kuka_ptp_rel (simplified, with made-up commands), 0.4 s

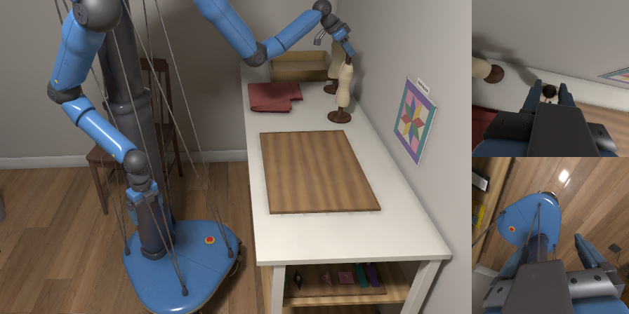R joints 2 -48 108 0 -60 13, 92 -216 772, 0 0 -100, -27 -96 0, 94. L joints 52 30 92 12 -85 -16, 507 683 1120, 53 32 -79, 54 -84 1, 36. Torso joints 793. Base. Camera 839 -885 1683, -41 70 -58, 88 48 -3

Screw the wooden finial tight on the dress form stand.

R: PTP_REL {A1 0.63, A2 -0.13, A3 0.03, A4 0.01, A5 0.16, A6 -0.63}
L: PTP_REL {A1 -6.61, A2 12.04, A3 -16.30, A4 -19.79, A5 -15.15, A6 43.42}
